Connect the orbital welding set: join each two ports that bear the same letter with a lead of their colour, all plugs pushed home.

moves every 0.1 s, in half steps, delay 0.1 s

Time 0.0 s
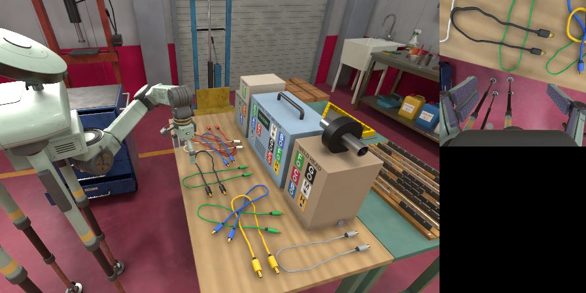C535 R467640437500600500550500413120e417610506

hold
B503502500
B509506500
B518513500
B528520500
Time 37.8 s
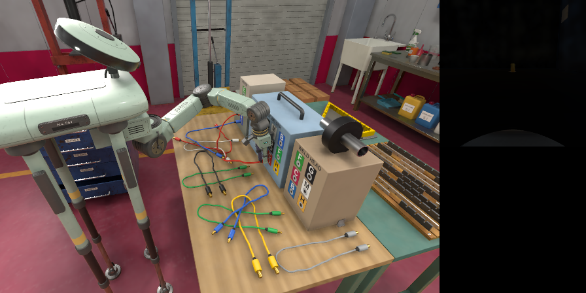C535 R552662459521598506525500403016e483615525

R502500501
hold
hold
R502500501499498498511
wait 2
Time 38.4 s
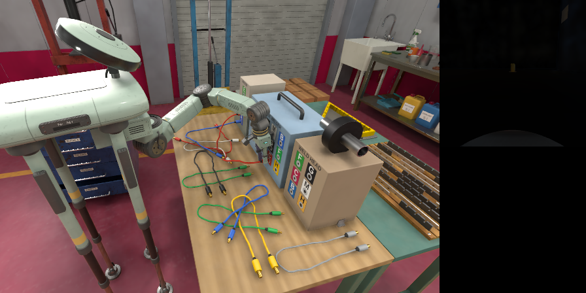C535 R552662459521598506526500403021e483615526

hold
hold
hold
R498490499500502500514
R493470498
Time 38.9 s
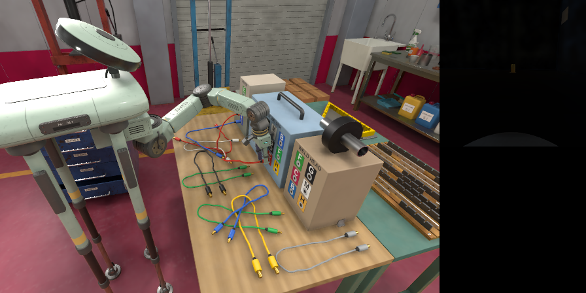C535 R552662459522597506526500403027e483615526

R484456488500510500500
R475452469500526500500
R469464444502542499500
R460484422502550499500
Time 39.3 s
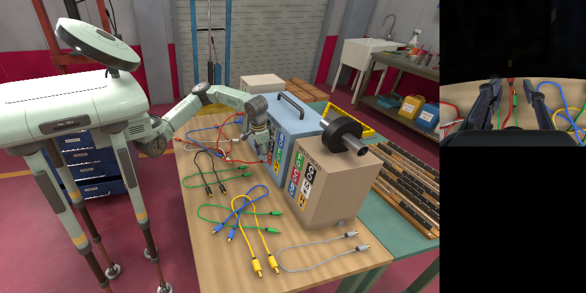C535 R548654455522597503513500401041e483612524

R457502408500556500500
R454512405498558501500
R454516405498560499500
R456516406499558498500
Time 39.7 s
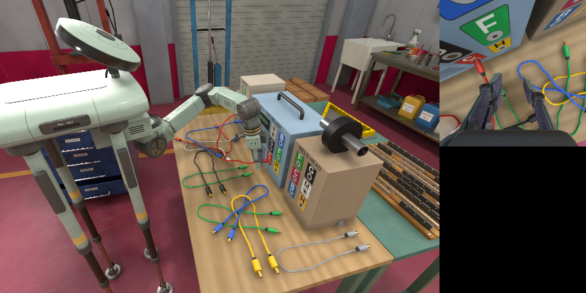C535 R539654436522597494473500404041e489614519

R456516404500558500500
R456518404498558501500
R456518404498558501500
R456516404498558501500
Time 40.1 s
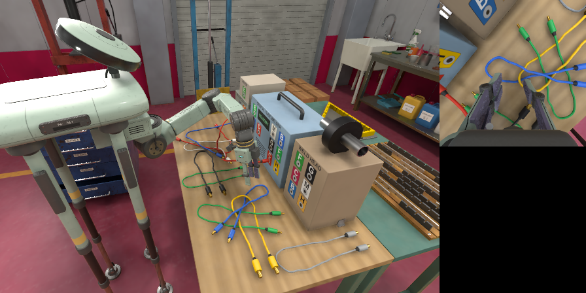C535 R530658416519597485436500423041e498618509

R456516406498556501500
R456518406498556499500
R456518406498556499500
R456516406498556501500
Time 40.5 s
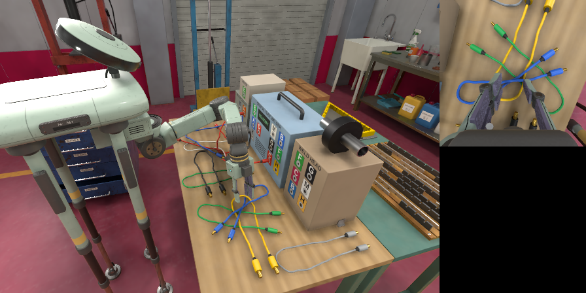C535 R521661396511597478410500456041e507622495

R460520411498554501500
R464530421498548501500
R474536443498534501500
R488536470498518501500
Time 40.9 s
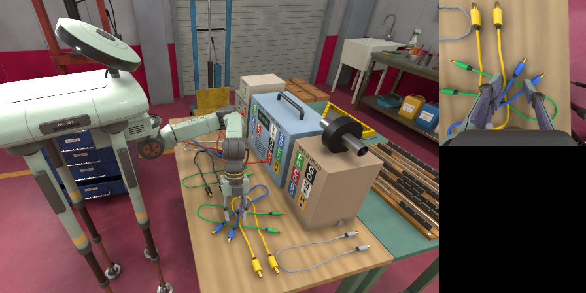C535 R513666378502597475400500491041e512626481

R495528491
hold
R500502500499500498500
hold
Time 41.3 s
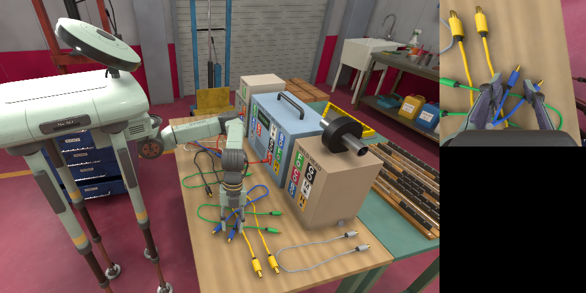C535 R512671376501597474400500496041e513629481

hold
hold
R498516501
R498530499500502500500
R498536499
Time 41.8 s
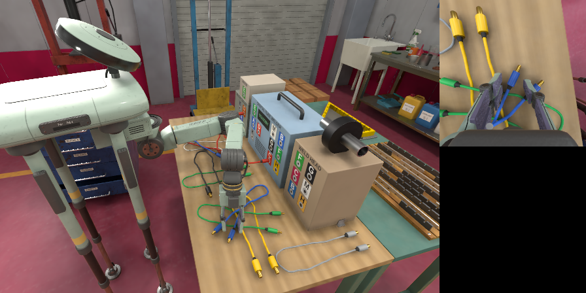C535 R512673376501597474400500496041e513630481

R498532499500504500500
R498522501
hold
hold
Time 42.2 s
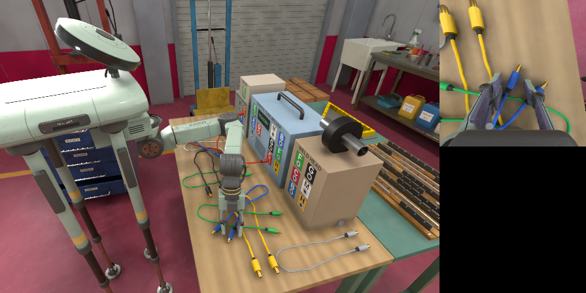C535 R511676376503597474400502498041e513630481

R498510501500500506460
R500504500500500506460
R500502500500500506460
R496504499499500504463
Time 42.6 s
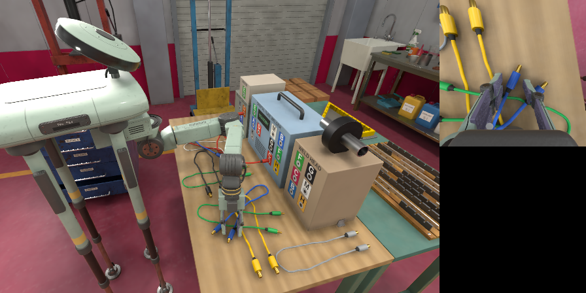C535 R512676376502597475400501498032e513631481

hold
hold
hold
hold
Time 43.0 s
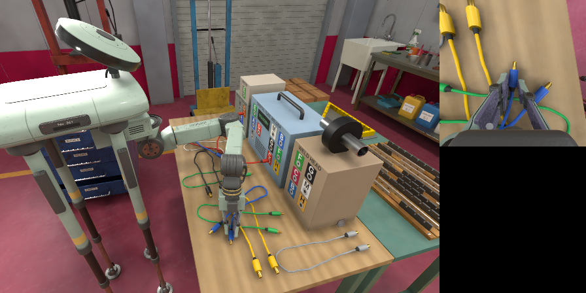C535 R511676376501597474400500498017e513631481

hold
R500500500500498500510
R500500500500496500507
R498506494
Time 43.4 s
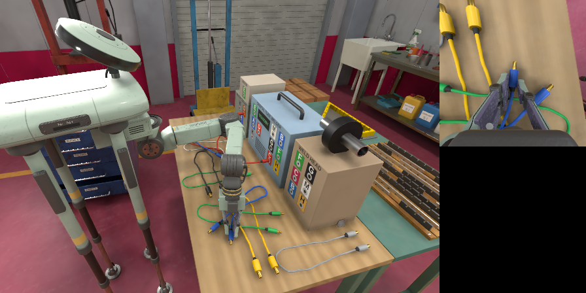C535 R511676376501597474400500497020e513631481

R499510490500498500500
R500508492
R499504496
hold
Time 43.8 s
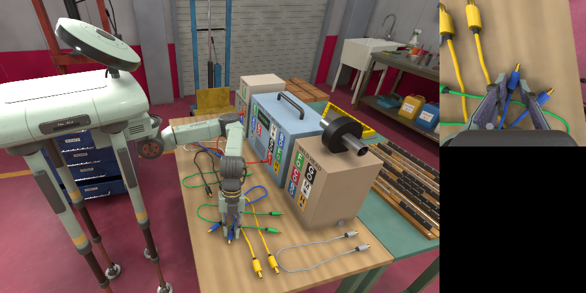C535 R511677375501597475400500496023e513631480

R499504498498500501476
hold
hold
hold
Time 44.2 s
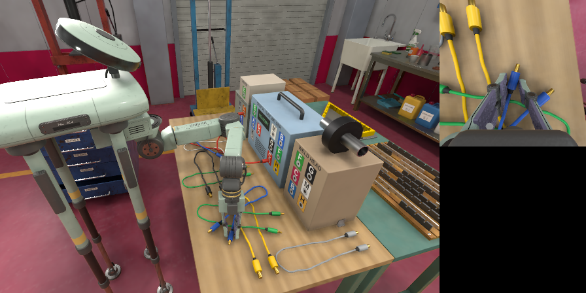C535 R511677375502597474400500496020e513631480

hold
hold
hold
hold
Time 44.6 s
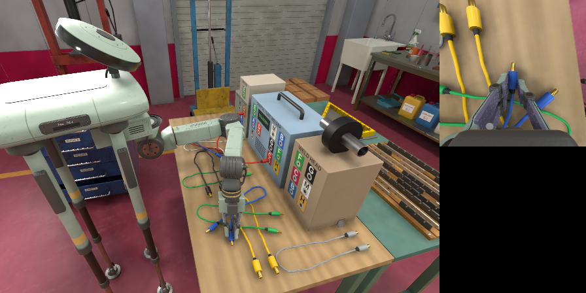C535 R511677374502597474400500496017e513631480

hold
hold
R501482502501496502500
R506462507501488502500
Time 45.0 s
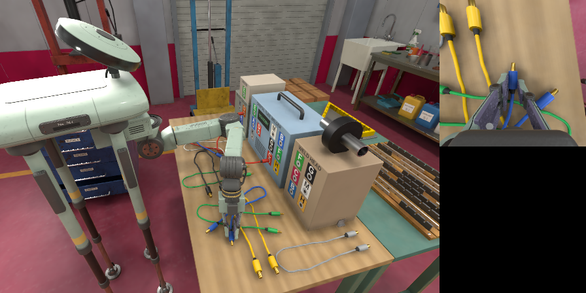C535 R511677374501597474400500496016e513631480

R526456520500468500500
R544466534500448500500
R555476543500436500500
R557486545500432500500
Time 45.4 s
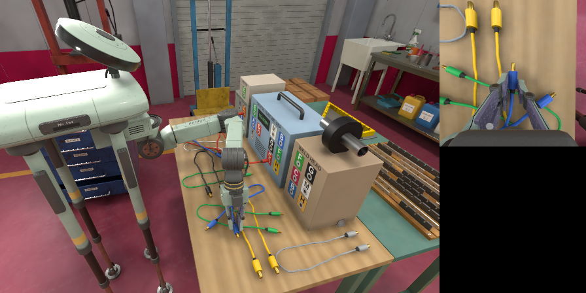C535 R517669379508597475405499469016e511624485

R557490545502430499500e488478526
R557490545502430499500
R557490545502430499500
R559490544500430500500
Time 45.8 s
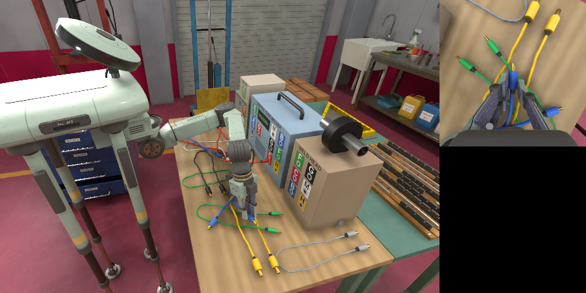C535 R529667389519597482431500427016e508619489

R559490544500430500500
R557490543502430499500
R556488541502430499500
R559490542501430498500
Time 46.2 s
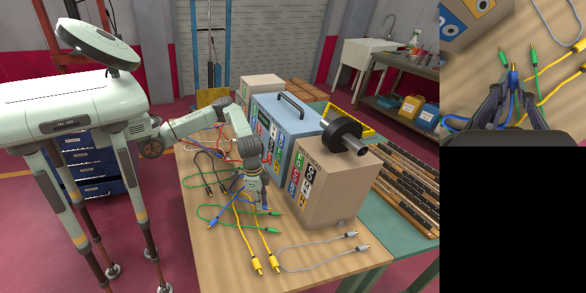C535 R541665398524597494475500403016e507614489

R561490542499434498500
R560494538500442500500
R553496529500460500500
R541500520500478500500
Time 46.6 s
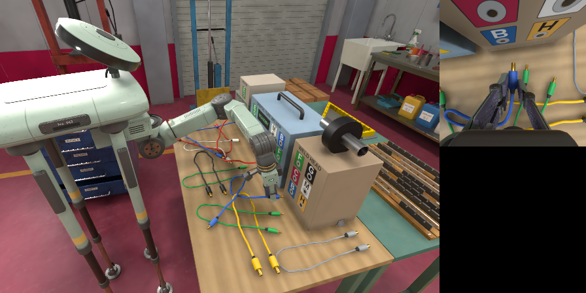C535 R554663406525597505519500402016e507612487

R521502509499490498500
R507502502
hold
hold
